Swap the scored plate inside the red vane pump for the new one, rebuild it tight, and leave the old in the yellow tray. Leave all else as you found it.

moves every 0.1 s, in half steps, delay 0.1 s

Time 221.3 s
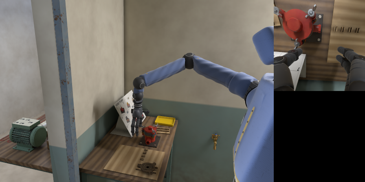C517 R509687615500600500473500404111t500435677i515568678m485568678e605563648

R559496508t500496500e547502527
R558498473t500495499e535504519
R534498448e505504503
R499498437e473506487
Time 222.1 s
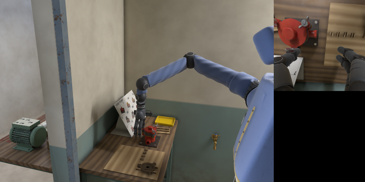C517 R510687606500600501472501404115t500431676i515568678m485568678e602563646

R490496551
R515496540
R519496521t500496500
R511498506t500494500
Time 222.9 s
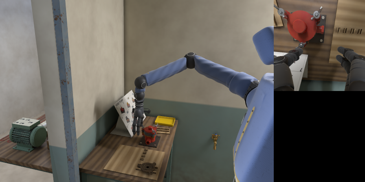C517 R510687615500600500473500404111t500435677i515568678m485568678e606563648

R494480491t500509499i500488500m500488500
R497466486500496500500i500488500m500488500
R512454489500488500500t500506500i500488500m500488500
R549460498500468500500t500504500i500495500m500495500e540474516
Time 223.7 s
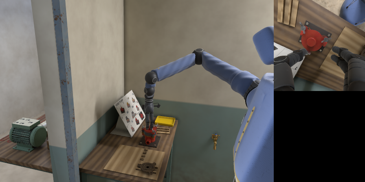C517 R534679616499600500526500404077t500449677i515548678m485548678e627557657

R606500510500434498500t500505500i500497500m500497500e592502529
R585510506502448498500t500501500i500504500m500504500
R552520503502468498500
R525528501500484498500i500504500m500504500
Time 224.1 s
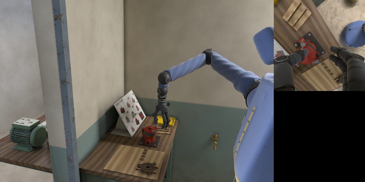C517 R552681618499600501561501421071t500452676i515546678m485546678e643558662

R510530500
R504520499t500499500
R503506497
hold
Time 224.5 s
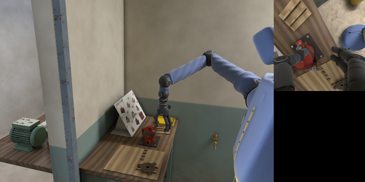C517 R553686618500600500563500422073t500451676i515547678m485547678e643561662

hold
R497496497
R482496494
R468498493
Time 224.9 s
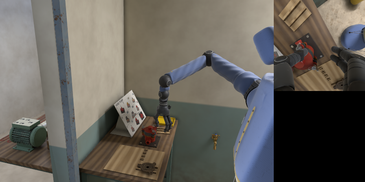C517 R552686618500600500563500422073t500451676i515547678m485547678e642560662

R460498513
R465496536e485498495
R494496550500500500500e513500503
R525496552
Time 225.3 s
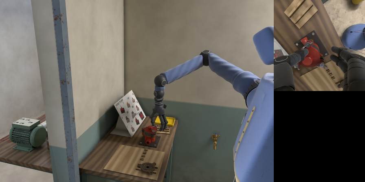C517 R546686625500600500563500423071t500453676i515547678m485547678e639560661

R553498528t500497500
R563498497t500498500
R547496463
R522496440e491496498
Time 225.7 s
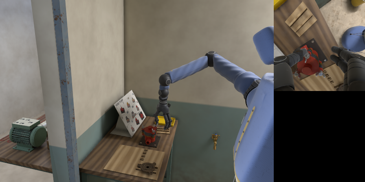C517 R556686626499600500563500422077t500447676i515547678m485547678e649562664

R485498440
R456498456t500504500
R445498489
R448498523t500501501
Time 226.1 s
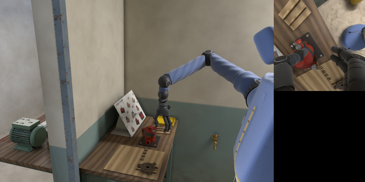C517 R549686618500600500563500422072t500453676i515547678m485547678e639560661

R474498549e500502500
R506498556e528504508
R538496543t500496500
R559496518t500496500
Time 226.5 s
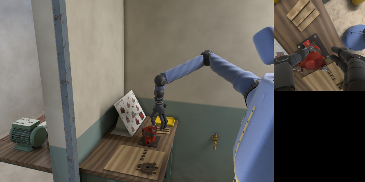C517 R549687628500600500563499423073t500452677i515547678m485547678e643560662

R558496484
R541496454
R506498440e474496493
R473498442t500504500e448488487
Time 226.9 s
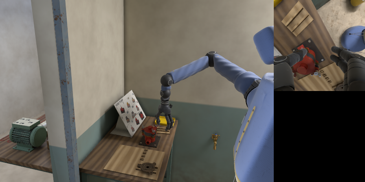C517 R556687621499600500563500422077t500448677i515547678m485547678e647561663

R450498468
R441498500t500502499
R457498536
R485498554t500498500
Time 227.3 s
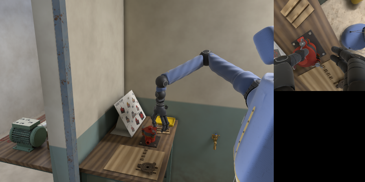C517 R546687621501600500563500422070t500455676i515547678m485547678e637560660

R521496553e541504512
R549496537t500495501e556506515
R558496504
R555498470t500499500
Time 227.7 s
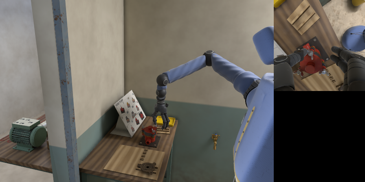C517 R553687628500600500563500423076t500448677i515547678m485547678e647561663

R527498445
R495498438t500503499
R463498453t500504499e444490485
R442498480t500504500e439488482
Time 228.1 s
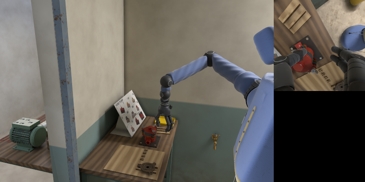C517 R553687618500600500563500422074t500451676i515547678m485547678e642560662

R446496514
R464496542
R500498555
R532498553t500496500
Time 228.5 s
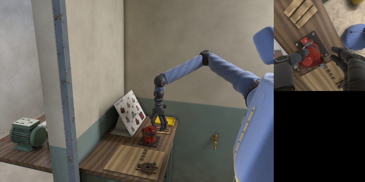C517 R546687625500600500563499422070t500455676i515547678m485547678e639560661

R554496525t500495500
R561496491t500497500e547506510
R544496458
R515496437t500502500
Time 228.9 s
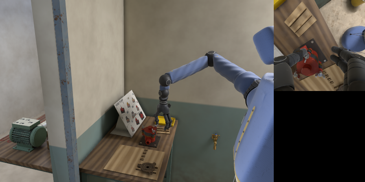C517 R556687625499600500563500422078t500447677i515547678m485547678e649561664

R482498443t500504500
R455500461t500505500
R443498494
R450496525e469496490
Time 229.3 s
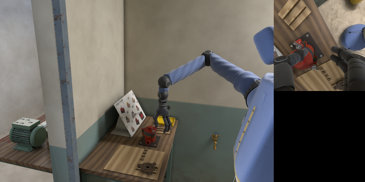C517 R549687618500600500563500422071t500454676i515547678m485547678e638560661

R477498538
R502498536t500497501
R509496523t500496501
Rt500494501
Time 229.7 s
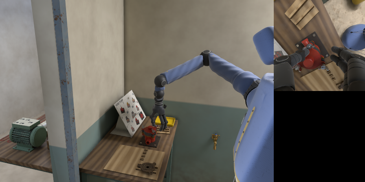C517 R546687624500600499564500423068t500456677i515547678m485547678e639560661

Rt500492500
Rt500491500
R502496500t500491500
R500488492t500492500
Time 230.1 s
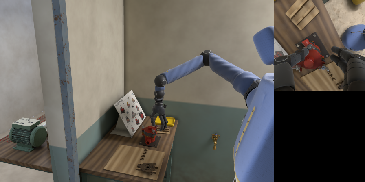C517 R546687624500600500564500423072t500453677i515547678m485547678e639560661

R496476482502500500500
R497460478502494500500
R497454474500482500500t500502500
R499468465500452500500t500504500e490478492
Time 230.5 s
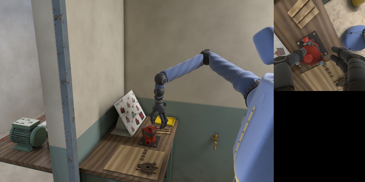C517 R545680621500600500569500427078t500446677i515547678m485547678e638557660

R501488455500424500500t500504500e479480488
R500498453500416498500t500503500e475486489
R499504457500420498500e473492489
R498512464500434500500e478500492
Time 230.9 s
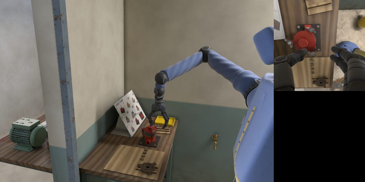C517 R545680611500600500598500479074t500451677i515547678m485547678e633552657

R500522471500452500500e481508496
R503528483500472500500e488514501
R502526491500488500500
R501514496
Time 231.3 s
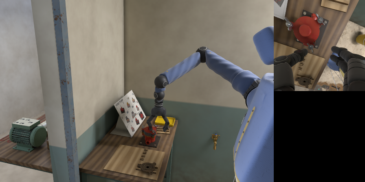C517 R545686608501600500600499504074t500451677i515547678m485547678e629554656

hold
R502496498
hold
R500496500
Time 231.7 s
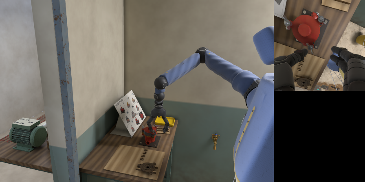C517 R545686608500600500600500504074t500451677i515547678m485547678e628554656

R495496515
R495498532
R513498542
R537496539
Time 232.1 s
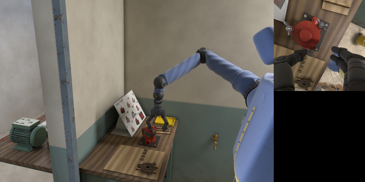C517 R545686614501600500600499504075t500450677i515547678m485547678e632555658

R555496511e555506519
R557498478e537504512
R534498450t500503500e505500503
R503498438500500500500t500504500e472498492
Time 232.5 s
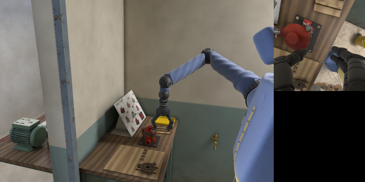C517 R555686612500600500600500504075t500450677i515547678m485547678e639555660

R468498447
R447498470
R444498506t500498500
R457498538t500496500
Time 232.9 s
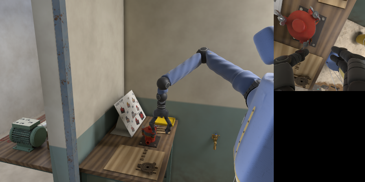C517 R545686606500600500600500504070t500455676i515547678m485547678e629554657

R491496555
R524496554t500496500
R549496530e563536527
R561496499
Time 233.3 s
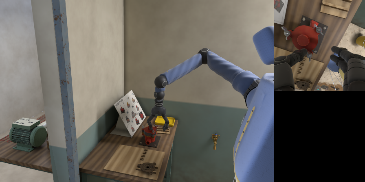C517 R548686616500600500600500504077t500448677i515547678m485547678e638558660

R550498465
R522498442t500504500
R487498439
R457498452t500502500
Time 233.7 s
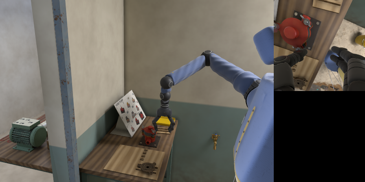C517 R553686608500600500600500503072t500452676i515547678m485547678e637560660

R443498483e447494483
R446498518e469494488
R471498545
R502496559t500496500
